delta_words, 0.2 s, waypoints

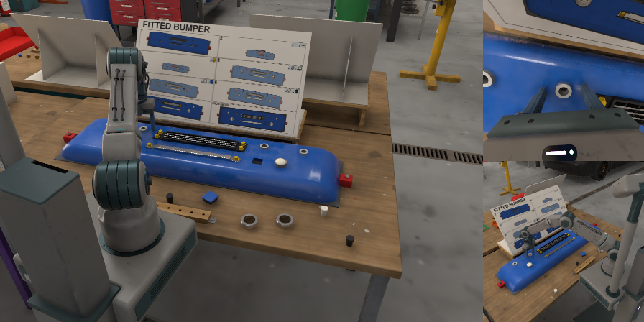R -395 811 1396, 0 100 0, 100 0 0, 69. Base. Camera 890, 0 57 82, 100 0 0

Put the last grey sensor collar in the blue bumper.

R right 0 tipaway 0 open 4 B500500500
